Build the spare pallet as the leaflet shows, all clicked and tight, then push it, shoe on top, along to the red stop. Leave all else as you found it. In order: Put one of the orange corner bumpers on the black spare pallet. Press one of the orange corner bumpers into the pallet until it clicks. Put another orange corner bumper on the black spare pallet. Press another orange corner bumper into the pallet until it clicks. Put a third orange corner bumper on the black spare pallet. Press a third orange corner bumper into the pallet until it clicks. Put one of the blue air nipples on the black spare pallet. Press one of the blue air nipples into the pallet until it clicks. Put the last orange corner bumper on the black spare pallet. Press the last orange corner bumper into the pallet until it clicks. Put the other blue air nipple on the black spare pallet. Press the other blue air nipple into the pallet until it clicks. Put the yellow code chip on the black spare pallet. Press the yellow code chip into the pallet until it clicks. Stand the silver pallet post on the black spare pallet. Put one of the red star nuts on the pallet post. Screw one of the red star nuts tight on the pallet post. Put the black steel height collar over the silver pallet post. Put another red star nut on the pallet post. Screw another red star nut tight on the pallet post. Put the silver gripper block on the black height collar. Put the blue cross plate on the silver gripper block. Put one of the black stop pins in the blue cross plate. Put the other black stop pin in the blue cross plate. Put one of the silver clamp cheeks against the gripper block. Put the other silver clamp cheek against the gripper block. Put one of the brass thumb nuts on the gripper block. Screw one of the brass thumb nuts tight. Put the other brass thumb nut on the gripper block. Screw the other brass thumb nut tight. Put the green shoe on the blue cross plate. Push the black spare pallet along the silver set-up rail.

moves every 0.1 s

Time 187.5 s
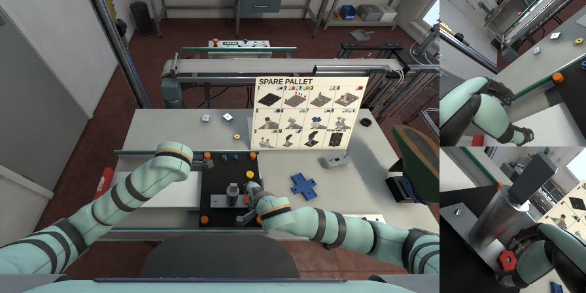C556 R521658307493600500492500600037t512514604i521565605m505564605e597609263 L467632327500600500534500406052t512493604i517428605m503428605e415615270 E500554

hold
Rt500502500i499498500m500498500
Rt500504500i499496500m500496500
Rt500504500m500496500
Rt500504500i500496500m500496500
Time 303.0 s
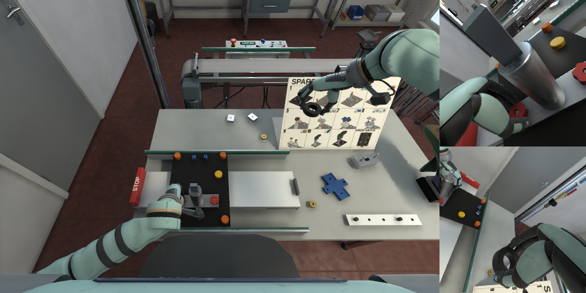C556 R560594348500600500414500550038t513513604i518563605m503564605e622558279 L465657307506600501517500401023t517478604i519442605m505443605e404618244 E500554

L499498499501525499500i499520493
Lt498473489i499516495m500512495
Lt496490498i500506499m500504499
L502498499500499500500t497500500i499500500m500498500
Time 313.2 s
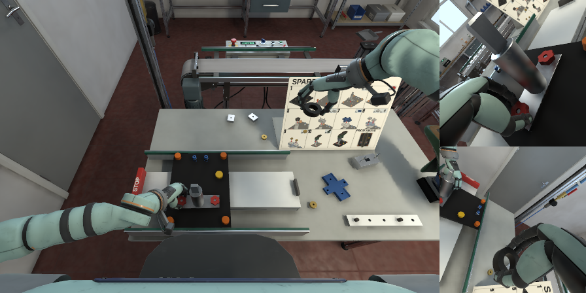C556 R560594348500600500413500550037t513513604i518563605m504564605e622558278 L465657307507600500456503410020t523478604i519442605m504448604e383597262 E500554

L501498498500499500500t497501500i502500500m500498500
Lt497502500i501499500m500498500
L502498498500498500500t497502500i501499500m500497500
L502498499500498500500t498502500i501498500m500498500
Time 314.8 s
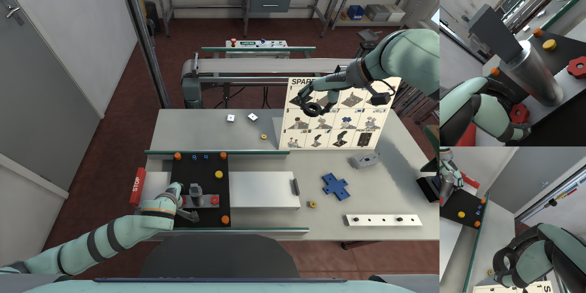C556 R560594348500600500414500550037t513513604i518563605m504564605e622558278 L465657307507600500513499401037t513486604i520436605m505435605e399615248 E500554

L499499499500498500500
Lt500496500i500505500m500504500
Lt500497500i500505500m500504500
Lt500502500i500505500
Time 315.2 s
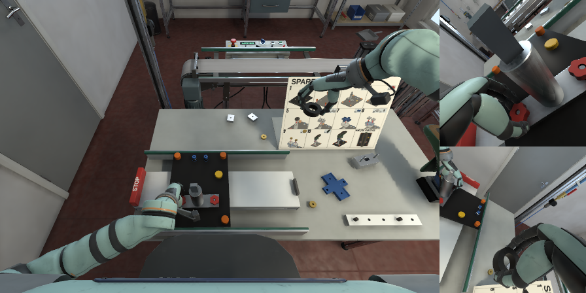C556 R560594348500600500414500550037t513513604i518563605m504564605e621558279 L465657307507600500515499401028t513482604i520442605m505440605e399615248 E500554

Li500499500m500504500
Lm500504501
hold
Lt501493499i499505499m500502499
Lt502478495i498513497m500509496
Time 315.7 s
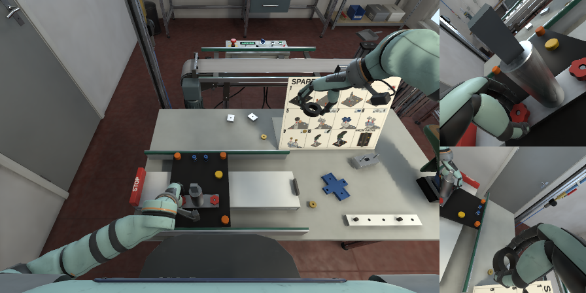C556 R560594348500600500414500550037t513513604i518563605m504564605e621558278 L465657307507600500515499401028t512483604i520442605m505443606e399615248 E500554

Lt503467489i498518495m499514493
L500499499501503500500t503475492i498514496m499512495
L500499499502518500500t503474491i498515495m500513495
L500499499502535500500t504472490i498516495e461465531
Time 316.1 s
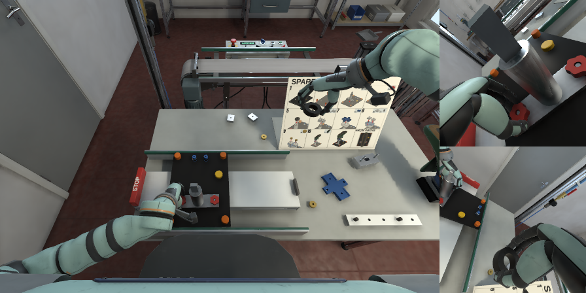C556 R560594348500600500414500550037t513513604i518563605m504564605e621558279 L465657307506600501503501400023t513479604i519443605m504445605e395612251 E500554

L500499499502542500500t503469488i498519494m500515494
L500499499502540499500t501466485i498521492m500515493
L501498498501525499500t497466484i497523491
Lt495474490i498518495m500509496
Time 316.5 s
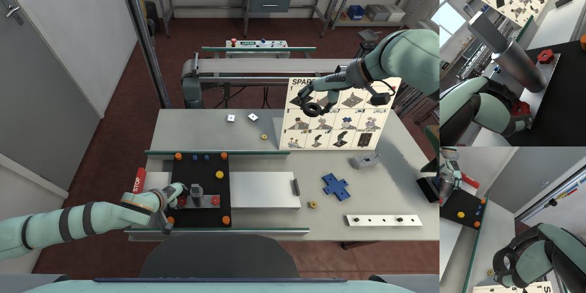C556 R560594348500600500414500550037t513513604i518563605m504564605e622558278 L465658307506600500452503412020t523478604i520442606m505448604e383596262 E500554

L502498497500501500500t495491498i500506499m500503499
L502498497500499500500t497501500i501500500m500499500
L502498498500498499500t497502500i500499500m500498500
L502499498500497499500t497503501i500499500m500498500
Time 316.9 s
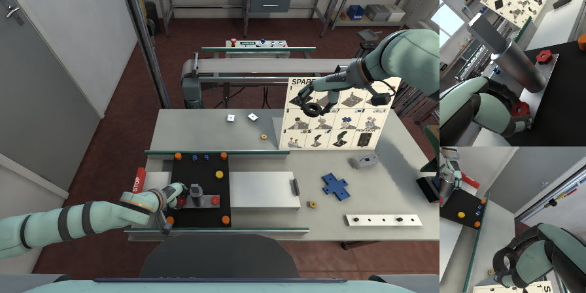C556 R560594348500600500414500550037t513513604i518563605m504564605e622558278 L465657307507600500453503412024t522479604i520440606m504446605e382596263 E500554

Lt498503500i500499499m500498499
L501498499500495500500t498506500i500495499m501493500e503503500
L501498499499483500500t496505500m501490500
L501499499498470500500t494503500i500497500m502490501
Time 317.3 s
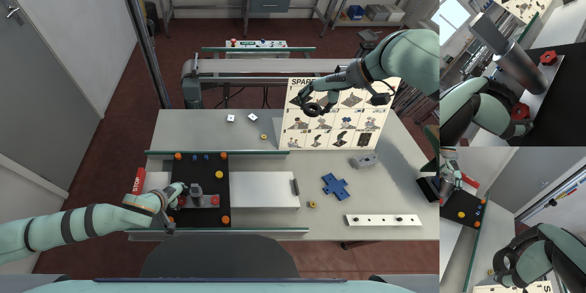C556 R560594348500600500414500550037t513513604i518563605m504564605e622558278 L465657307507600500464503407034t519484604i520436605m504439604e384600260 E500554

L500499499498464500500m501496501
L499499499498466500500t496500500i500501500e535534473
L499499499499478501500
L499499499m500501500
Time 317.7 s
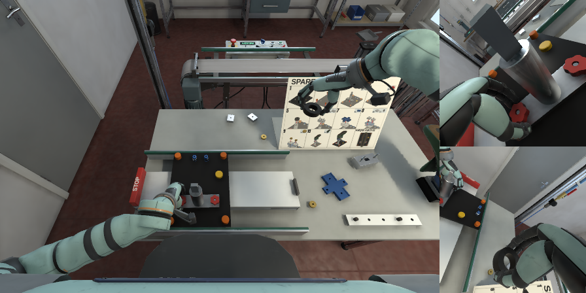C556 R560594348500600500414500550037t513513604i518563605m504564605e621558279 L465657307507600500508499400038t514485604i520436605m505435605e396613250 E500554

hold
hold
L499488499500501500500
L500475501500503500500e497497506
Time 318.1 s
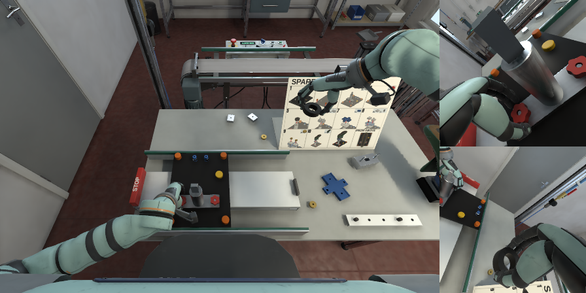C556 R560594348500600500414500550037t513513604i518563605m504564605e621558278 L465655307507600500509499400037t513485604i520436605m505436605e397613250 E500554

L501465510500510501500e493491520
L502459520501518503500e489484534
L504460530501523503500e488476545
L505464536501524503500e489471548
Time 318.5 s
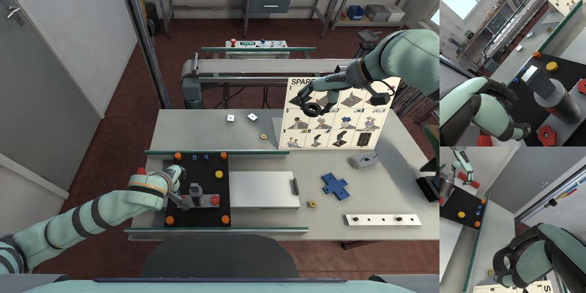C556 R560594348500600500414500550037t513513604i518563605m504564605e621558279 L466641314504600500489500401037t513485604i520436605m505436605e393607264 E500554

L504474533501519502500
L503485525500511501500
L501492513500505500500
L500497503
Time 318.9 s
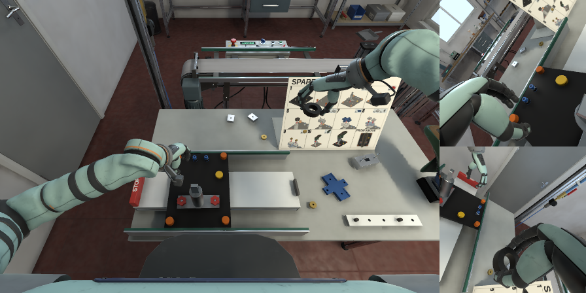C556 R560594348500600500413500550037t513513604i518563605m504564605e621558278 L468632326500600500466500406037t513485604i520436605m505436605e391599275 E500554

hold
hold
hold
L499499499
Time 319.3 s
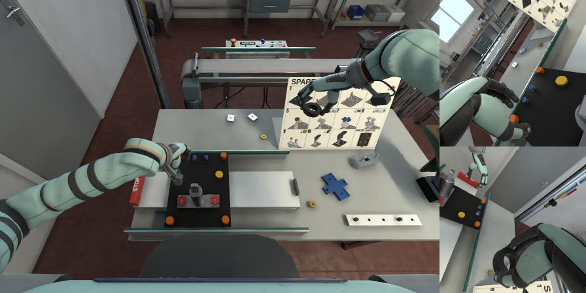C556 R560594348500600500414500550037t513513604i518563605m504564605e621558278 L468632327501600500465500406037t513485604i520436605m505436605e392599275 E500554

B500505500
B499517500
B499530500
B499536500
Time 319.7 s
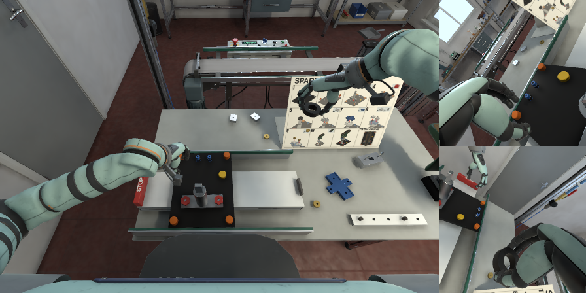C556 R559595348499600500413500550037t513513604i518563605m504564605e617558279 L466632327500600500465500406037t513485604i520436605m505436605e387598275 E500554

B499531500
B499518500
hold
hold
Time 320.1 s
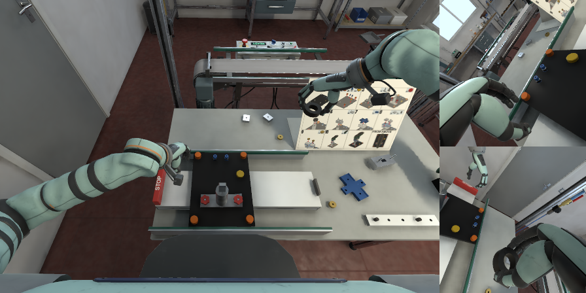C556 R562593348501600500414501550037t513513604i518563605m504564605e627558278 L470632327502600500465501406037t513485604i520436605m505436605e397599276 E500554

hold
hold
hold
hold
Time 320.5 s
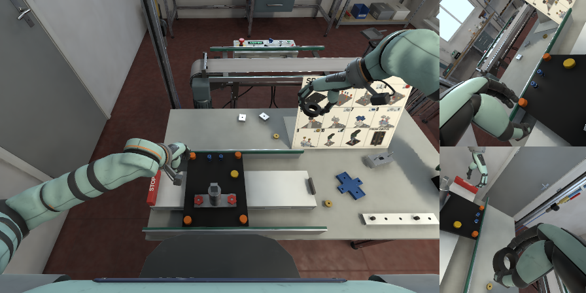C556 R559595348500600500413500550037t513513604i518563605m504564605e619558278 L467632327500600500465500406037t513485604i520436605m505436605e389599275 E500554

hold
hold
hold
hold
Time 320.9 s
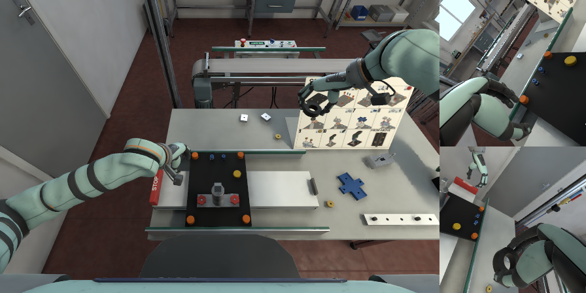C556 R560594348500600500414500550037t513513604i518563605m504564605e622558278 L468632327501600500465500406037t513485604i520436605m505436605e392599275 E500554

L500499499500501500500
L497502497498503501500e502503498
L495506495496507503500e504507495
L495510493494512504500e506510492
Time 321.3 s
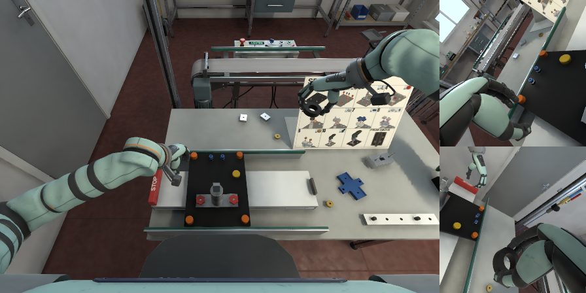C556 R560594348500600500414500550037t513513604i518563605m504564605e621558278 L467633326498600497460496408037t513485604i520436605m505436605e392600274 E500554

L495513490492517505500e508514488
L495514488490522504500e510516485
L495515486490526501500e511517482
L494515485492528496500e512518479
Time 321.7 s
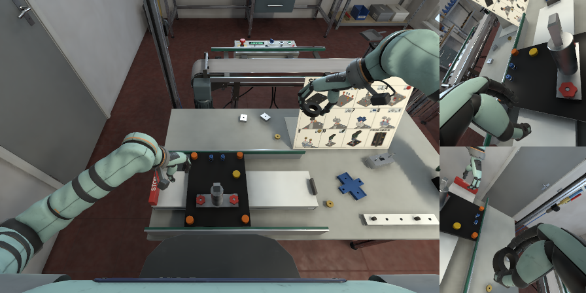C556 R560594348500600500414500550037t513513604i518563605m504564605e621558278 L465641321490598485433482428037t513485604i520436605m505436605e396607267 E500554

L494514484494530492500e513519476
Rt499516497m500493498 L494513483497531488500e515518475
L495511484501529483500e515516474
L495509486505526480500e514514475
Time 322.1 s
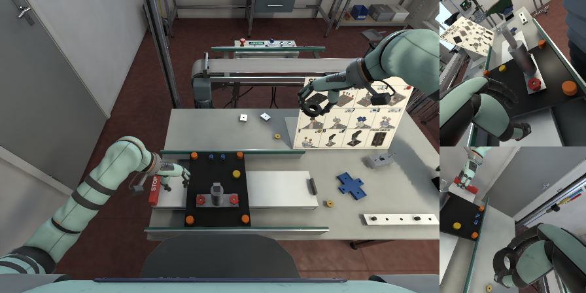C556 R560594348500600500414500550037t512513604i518563605m504564605e622558278 L463647314501598482406495466037t513485604i520436605m505436605e402615255 E500554

L495507488508521480500e514512476
L495506491510516481500e513509478
L495504493511512482500e511507481
L495502494511508485500e509505484
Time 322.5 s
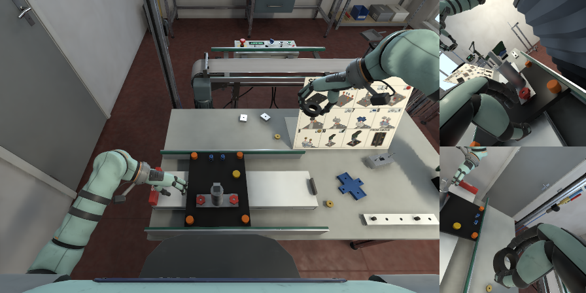C556 R560594348500600500414500550037t512513604i518563605m503564605e621558278 L462649310528596493404528494037t513485604i520436605m505436605e407619246 E500554

L495501496509504490500e506504489
L497500498505502495500
hold
Rt501516497
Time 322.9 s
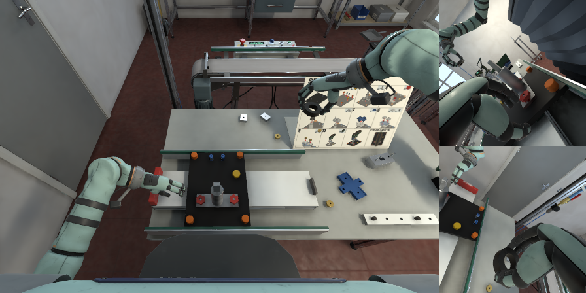C556 R560594348500600500414500550037t512513604i518563605m503564605e621558279 L461650310537593500407537500037t513485604i520436605m505436605e409620242 E500554

L499499499500500500500
hold
L500500498t500498500i500503500m500503500
L500504498t500495500i500505500m500505500
L500508498m500505500
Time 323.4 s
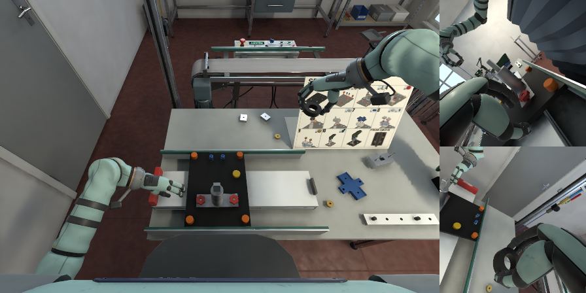C556 R560594348500600500414500550037t512513604i518563605m503564605e621558279 L461651310537593500407537500033t513484604i520438605m505438605e409620242 E500554

L500509499i500505500m500505500
L500508499t499496500i500505500m500505500
L500504499i500505500m500505500
Lt500496500i500505500m500505500
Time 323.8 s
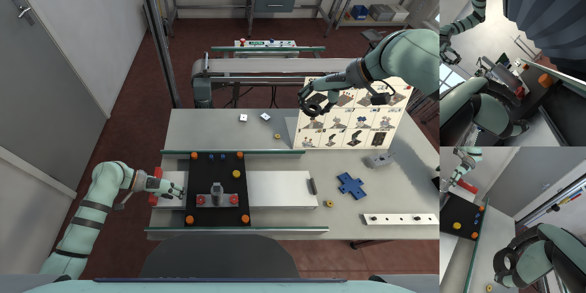C556 R560594348500600500414500550037t512513604i518563605m503564605e621558278 L461655309537593500407537500023t513479604i520444605m505444605e411621242 E500554

Lt500496500i500505500m500505500
Rt502516497 Lt500496500i500505500m500505500
Lt500496500i500505500m500505500
Lt500496500i500505500m500505500
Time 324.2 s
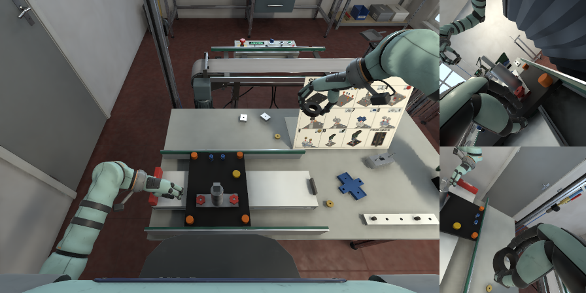C556 R560594348500600500414500550037t513513604i518563605m503564605e621558279 L461655310537593500407537500013t513475604i520450605m505450605e411621242 E500554

Lt500496500i500505500m500505500
Lt500496500i500506500m500506500
Lt500496500i500506500m500505500
Lt500496500
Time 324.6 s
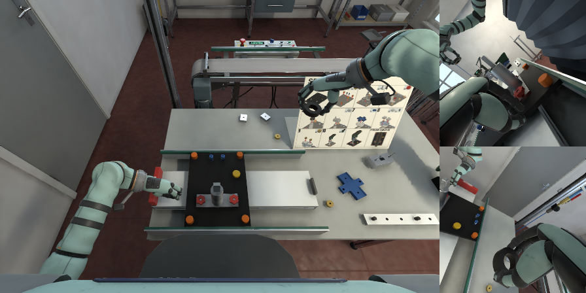C556 R560594348500600500414500550037t513513604i518563605m503564605e621558279 L461655310537593500407537500002t513470604i520456606m505456606e411621242 E500554

Lt500495500
L501502499t500495500
L503509499t500495500
L506515499t500495498i499503499m500503498
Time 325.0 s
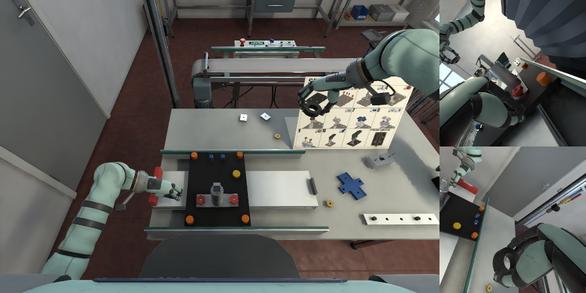C556 R560594348500600500414500550037t513513604i518563605m503564605e621558279 L462657310537593500407537500000t513466605i520458606m505458606e412621242 E500554

L509516500501500499500t502484493i497508496m499508495
L510514500t501487494i498507497m499507496
L511507499t501492497i499504498m500504498e513503501
L511501499t500499500i500501500m500501500e511503500
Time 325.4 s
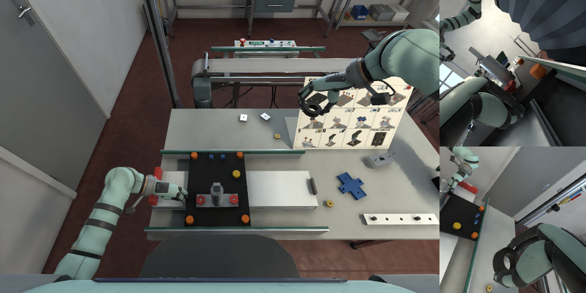C556 R560594348500600500414500550037t513513604i518563605m503564605e621558278 L466663310538592500408538501000t513464604i520459605m505462603e417623242 E500554

L513500498
L518500498t500497499m500497502
L527500499
L533500499t500496498m500495502e511502505
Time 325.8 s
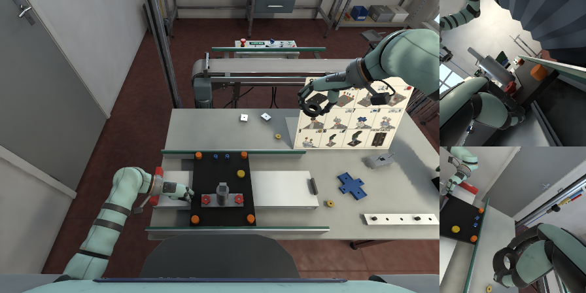C556 R561594348501600500414501550037t513513604i518563605m503564605e623558279 L473663310538592501408538501000t513468605i519462604m504465602e422624243 E500554

L537500499i501497501m500494503e504500508
L538500499e503500510
L538500499e506500510
L536500498t500496499i501497501e507500511
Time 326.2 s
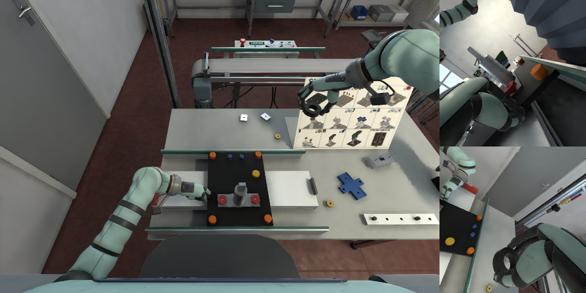C556 R560594348500600500414500550037t513513604i518563605m503564605e622558279 L487663310538593500407538501000t513468604i519463604m504466601e423624246 E500554

Rt500517497 L536500498i502496501e508500512
L537500498e506499515
L538500498t499496498i502495501m500493504e505498518
L537500498e509499517
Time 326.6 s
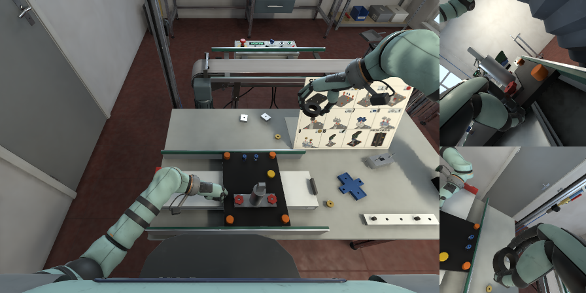C556 R560594348500600500414500550037t513513604i518563605m503564605e622558279 L500663310538593500407538501000t513469605i519464603m504466601e425623252 E500554

L538500498i502494502e511499518
L538500498m500492504e509497521
L535500498t499496499i503493502e508495523
L531500498e508494522
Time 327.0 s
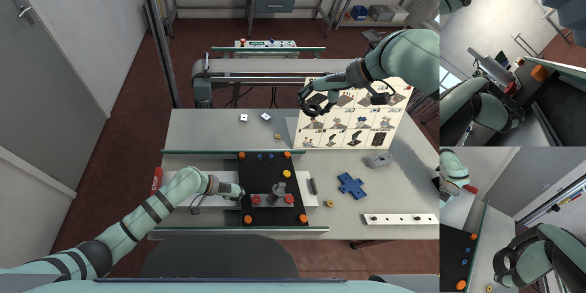C556 R560594348500600500414500550037t513513604i518563605m503564605e622558279 L515663310538593501407538501000t512469604i519464603m504466601e427622261 E500554

L525500498e509496516
L519500498t499497499i503493502e509497511
L517500498e508498510
L515500499i502493502e508498509
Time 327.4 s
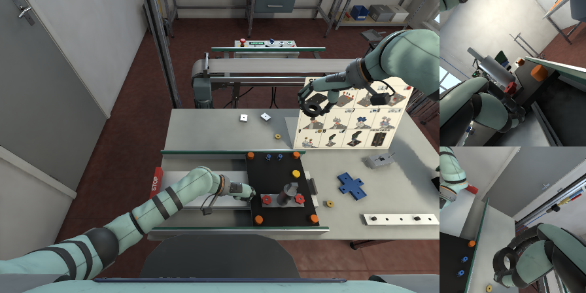C556 R560594348500600500414500550037t513513604i518563605m503564605e622558279 L523663309538593501407538501000t513469604i519463604m504465601e430620266 E500554

Lt498498499
hold
Li502494501
L502500498i502494501
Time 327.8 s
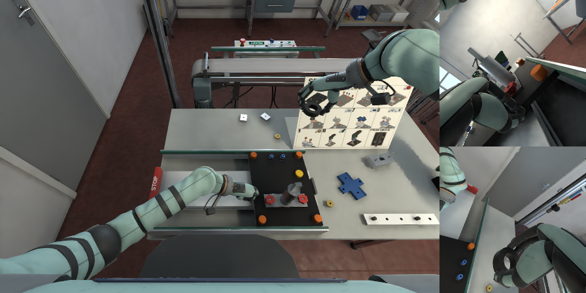C556 R560594348500600500414500550037t513513604i518563605m503564605e622558279 L524663309538592501408538501000t512468604i520462604m504464601e430620267 E500554

L500499498i502494501
L495497499i502494501
L490492499i502495501
L489484498i502496500
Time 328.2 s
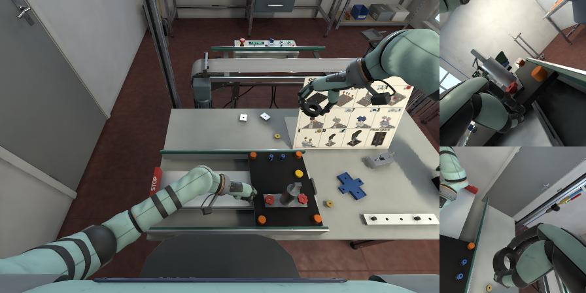C556 R560594348500600500414500550037t513513604i518563605m503564605e621558278 L522661309538593500407538501000t512468603i520460605m504459604e427620267 E500554

L491479499t500490496i500502498m499503498
L493480499t502477488i497508495m498510494
L495484499t504469480i495513492m498515490
L498491499t503479487i497507495m498510493
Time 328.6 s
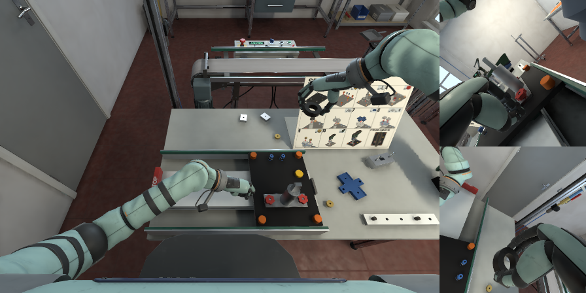C556 R560594348500600500414500550037t513513604i518563605m503564605e621558278 L519653309538593500407538501000t512462601i519464603m507460604e423618268 E500554

Lt501488493i499502498m496506496
Lt500496497i502499500m496502499
L499499499t501505501i505496502m498499501
R498499495 Lt500507502i503495502m502498502
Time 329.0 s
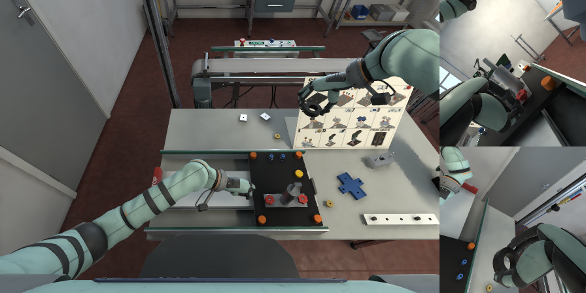C556 R560594348500600500414500550037t513513604i518563605m503564605e621558278 L519653309538593500407538501000t511463600i521460604m502458604e423618268 E500554

R496502485500497500500 Lt499512503i503494502m502496502
R495505474500494500500t499516497 Li501496502
R494509465500491500500 Lt500506502i500499501m501499501
R493512460500488500500 Lt501503501i499501500
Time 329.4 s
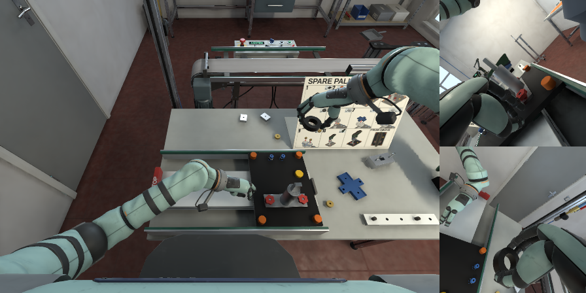C556 R558598336500600500409500541037t512513604i518563605m503564605e624558272 L519653309538592500408538501005t510473603i522455606m504455606e423618268 E500554

R492514458500486500500 Lt501500501m501502500
R492516458500484500500 Lt501499501i499501499
R492519460499483500500 Lt502495498i498505498m500504497
R492522462499484500500 Lt503481492i496511495m499511493
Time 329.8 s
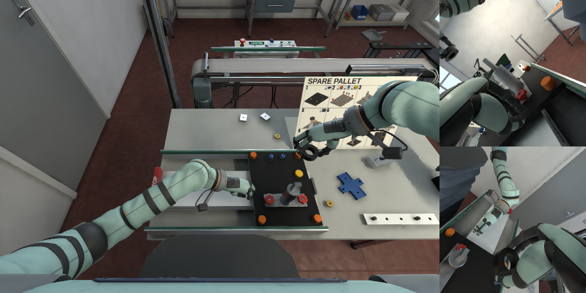C556 R555607318500600500402500518037t512513604i518563605m503564605e627559264 L519653309538592500408538501000t512470603i520459605m505459605e423618269 E500554

R494526465500486500500 Lt505470484i494516492m498516489
R495527471500488500500 Lt504473485i495514492
R496525481499491500500 Lt503483491i497509495m498508495
R497520489499495500500t501516497 Lt501491496i498505498m498504498
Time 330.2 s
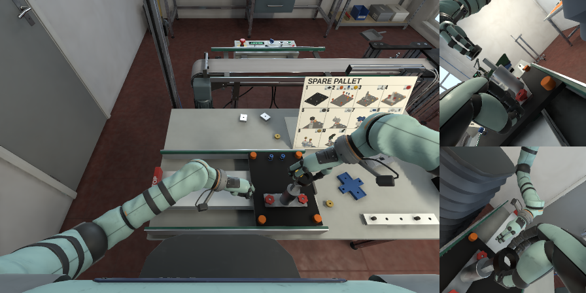C556 R553619308500600500400500502037t512513604i518563605m503564605e628565260 L519653309538593500407538501000t512464600i517461604m505462603e423618269 E500554

R498510495500498500500 Lt501498499i501502499m499501500
Lt500506502i503499501m500497502
Lt500508502i502498501m501496502
hold
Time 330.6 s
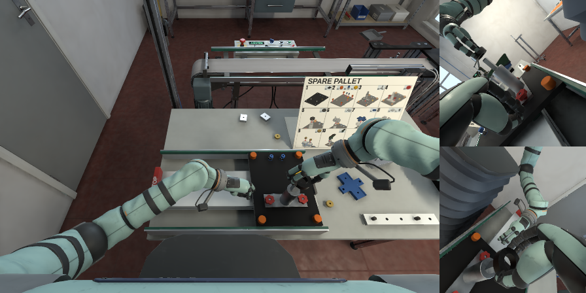C556 R553621307500600500400500501037t512513604i518563605m503564605e627567259 L519653309538593500407538501000t512469602i521459605m504459604e423618269 E500554

Lt500503501i499500500m500499501
Lt502486494i497508496m500507496
R498498500 Lt504473486i495514492m499514491
Lt504471484i495515492m499515490
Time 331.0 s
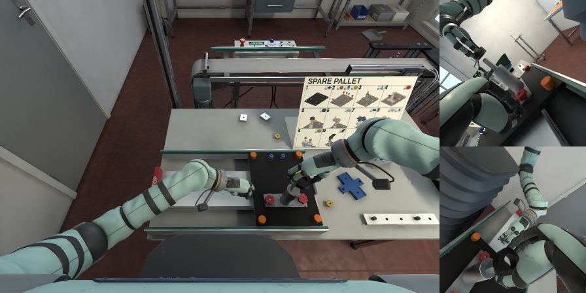C556 R553621307500600500400500501037t512513604i518563605m503564605e627567259 L519653309538593500407538501000t512463600i519462604m504463603e423618269 E500554

Lt503480489i497511494m499510493
Rt502516497i499491498 Lt501488494i498507496m499506496
Lt500495497i500504498m499502499
Lt499503500i502500500m499498501
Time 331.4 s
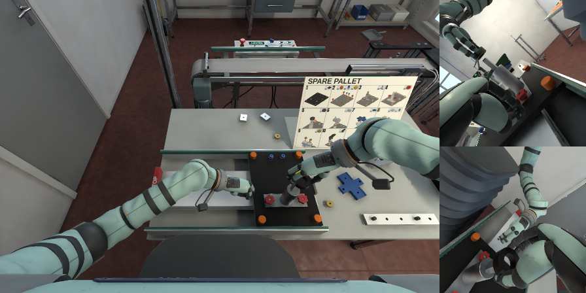C556 R553621307500600500400500501037t513513604i518563605m503564605e627567259 L519653309538593500407538501000t513463600i520461604m505463603e423618269 E500554

R498501499 Lt498509502i501496502m499495503
R496505499
R496507499 Li500498501m500497502
R497507499 Lt500494498i498505498m500504498
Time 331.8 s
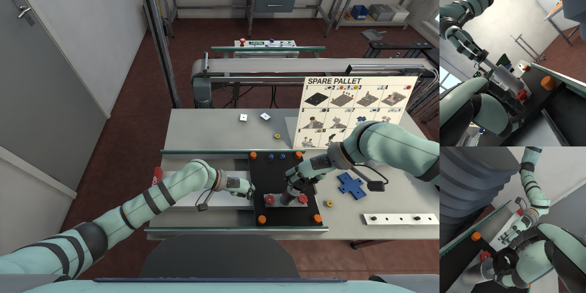C556 R552623307500600500400500501037t513513604i517563605m503564605e627569260 L519653309538593500407538501000t511471602i521457606m504458605e423618269 E500554

R498504499 Lt503479491i496512494m499511493
Lt505469483i494516491m498516489
Lt504475486i495511494m498513491
Lt502483491i497505497m497509494
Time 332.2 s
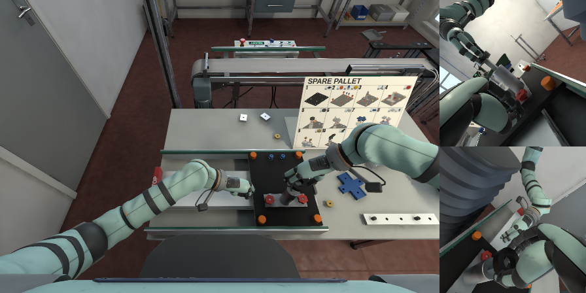C556 R552625307500600500400500501037t513513604i517563605m503564605e626570260 L519653309538593500407538501000t512464600i519463603m506462603e423618269 E500554

R499498499 Lt501490495i499503499m498505497
R499503499 Lt500498499i500500501m498501500
R499510499t499517497m501493498 Lt499506502i501496502m499498502
R499514499 Lt499508502i501496501m501497502
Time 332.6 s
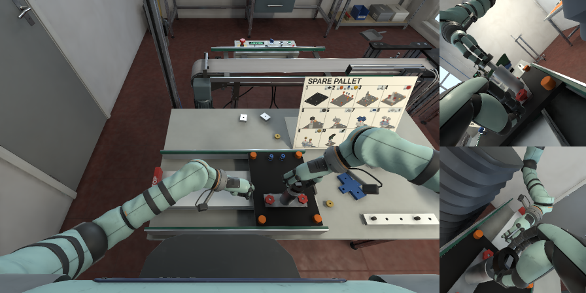C556 R552628307500600500400500501037t513513604i517563605m504564605e626572260 L519653309538593500407538501000t512466601i521461605m504460605e423618269 E500554

R499515499 Li501497501
R499512499 Lt499502501i500499501m500499500
R499509499t500515498i499492499m500494499 Lt502486495i498506497m499507495
R499505499t500507499i500496499m500497499 Lt504473486i495513493m499514490
